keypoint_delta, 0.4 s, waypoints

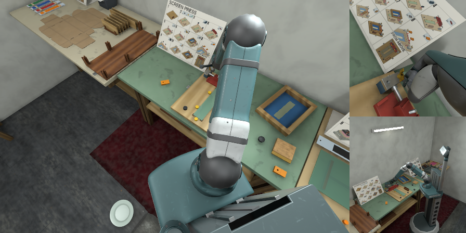R 228 715 749, 3 99 17, 19 -17 97, 0, tips 21 44 80, 17 51 125, 6 43 75. Base. Camera 766, 0 87 50, 100 0 0

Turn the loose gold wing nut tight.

R483501507499499500497499500t500500500i501496498m500500501 B500500501
